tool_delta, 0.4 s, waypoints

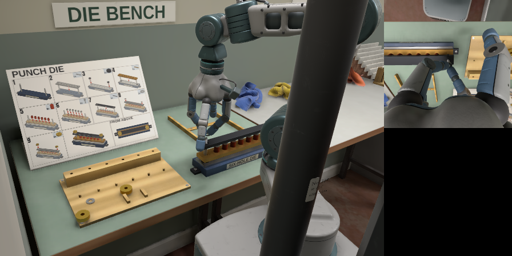R 57 384 773, 0 100 0, -98 -1 21, 0, tips 0 -9 157, 102 0 153, 0 10 157, -103 0 154. Base. Camera 514, 2 44 90, 100 -4 0

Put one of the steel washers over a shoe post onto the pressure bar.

R500502504500500500500t500505498i500500500m500492496r500500500 B500500500
